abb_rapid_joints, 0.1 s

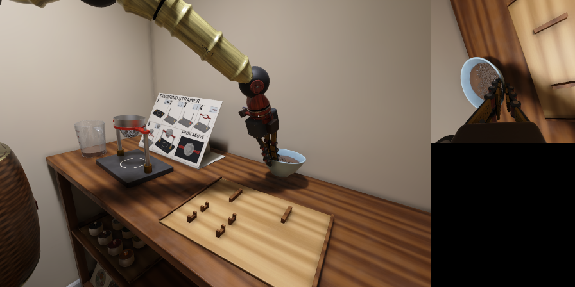R joints 39 47 23 54 17 34 55, 734 -509 106, 40 -11 -91, -87 26 -41, 8. Torso joints 293. Base. Camera 80 -757 384, 76 56 -32, 60 -80 3
MoveAbsJ [39.0,47.4,22.8,53.9,17.2,34.3,55.2], vmax, fine, tool0;
g_MoveTo 7.6;
Set_torso [293.3];
Set_base [0.0,0.0,0.0];

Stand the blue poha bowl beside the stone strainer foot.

MoveAbsJ [41.1,43.3,25.5,56.4,24.5,35.6,39.3], vmax, fine, tool0;
g_MoveTo 0.4;
Set_base [-0.1,0.3,0.0];
